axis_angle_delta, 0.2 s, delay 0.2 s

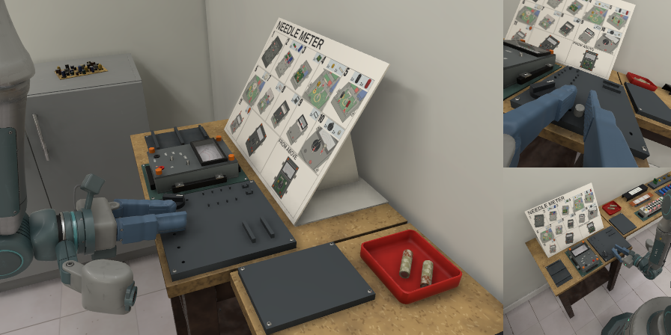R 467 -242 21, 97 -9 -22, -9 -100 1, 19. Base. Camera 282 -766 431, 46 73 -50, 84 -55 -3

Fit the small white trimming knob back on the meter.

position: 0.1 0.1 -0.3; rotation: -0.42 0.60 0.68 0.7; gripper: 0.0
base: 0.0 0.0 0.0
